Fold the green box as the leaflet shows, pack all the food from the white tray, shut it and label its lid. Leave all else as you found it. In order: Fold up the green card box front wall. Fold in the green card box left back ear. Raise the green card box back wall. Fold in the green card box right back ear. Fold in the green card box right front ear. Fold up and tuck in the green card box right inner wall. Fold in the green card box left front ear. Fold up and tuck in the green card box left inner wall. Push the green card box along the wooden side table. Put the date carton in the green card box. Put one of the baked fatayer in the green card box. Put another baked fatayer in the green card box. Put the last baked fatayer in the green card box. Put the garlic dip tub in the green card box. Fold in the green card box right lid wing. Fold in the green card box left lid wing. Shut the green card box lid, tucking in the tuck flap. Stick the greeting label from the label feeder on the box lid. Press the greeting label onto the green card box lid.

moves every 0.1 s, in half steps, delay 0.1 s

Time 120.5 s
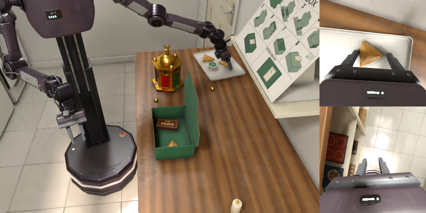C542 R404716438514592463406500465035e324670514 L593731596539591511526500403090e489646587

L494500501500500500496
hold
hold
L496500502500500500497
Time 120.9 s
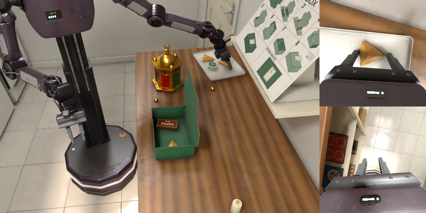C542 R404716438514592463406500465035e324670514 L593731596539591511526500403086e489646587

hold
L496500502500500500497
hold
L497500500500500500497
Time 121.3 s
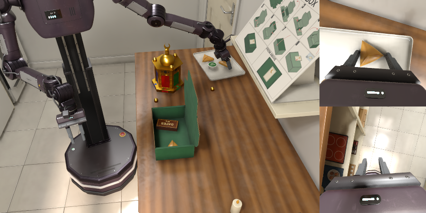C542 R404716438514592463406500465035e324670514 L593731596540591511526500403080e489646587

hold
L496500499500500500497
hold
L496500502500500500497
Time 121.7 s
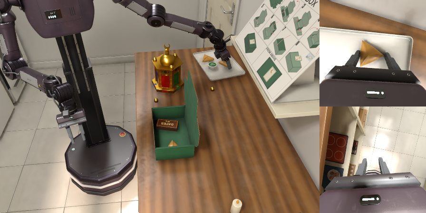C542 R404716438514592463406500465035e324670514 L593731596540591511526500403074e489646587

hold
L496500502500500500497
hold
hold
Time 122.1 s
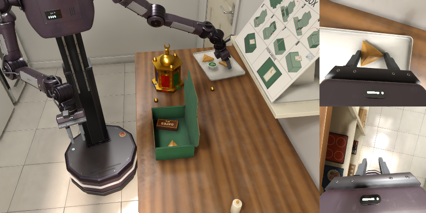C542 R404716438514592463406500465035e324670514 L593731596540591511526500403070e489646587

L496500502500500500497
hold
hold
L497500500500500500497
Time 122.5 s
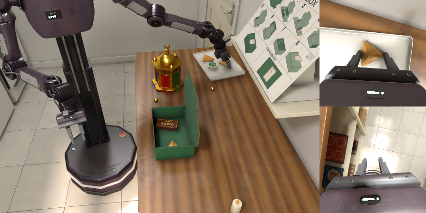C542 R404716438514592463406500465035e324670514 L593731596540591511526500403067e488646587

hold
L496494499
L494466498500500500497
L492434491
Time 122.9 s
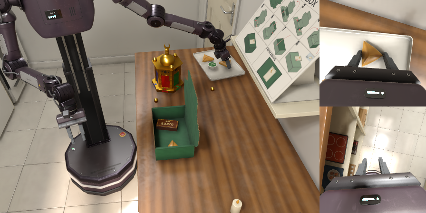C542 R404716438514592463406500465035e324670514 L593730595539591511526500403064e488647588

L477420470498502496500
L460422450495506494497
L450434434496508492500
L448444426496508492500
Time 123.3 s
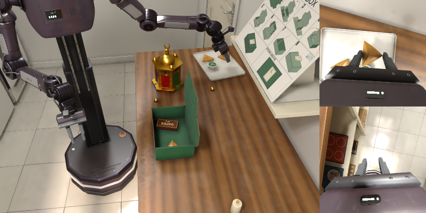C542 R404715439514592463406500465035e324670514 L587714588543590508523497403061e478654592

L446452422494508491500
L446452422493508490497e451530488
L445452421493508492496
L445452421493510492508
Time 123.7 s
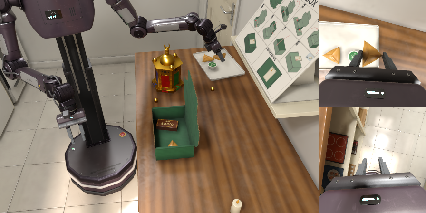C542 R404716438514592463406500465035e324670514 L575703571550587502517492402060e465662590

L445452421494510491500
L445452421494508491508
L444452422494508491500
L441458422494510491500
